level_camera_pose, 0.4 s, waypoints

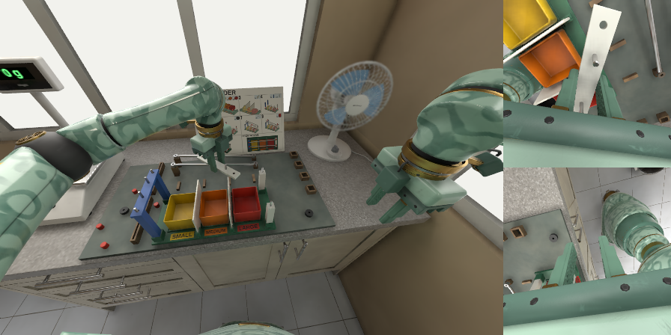R 265 301 189, 0 100 -1, 13 -1 -99, 32. L -106 359 383, 0 100 0, 57 0 82, 25. Base. Camera 534, 0 70 72, 100 0 0
R566575297500600499513499401032 L473590346500600500557500582025 B500500500

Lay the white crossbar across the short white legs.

L502590336501600500594500534000
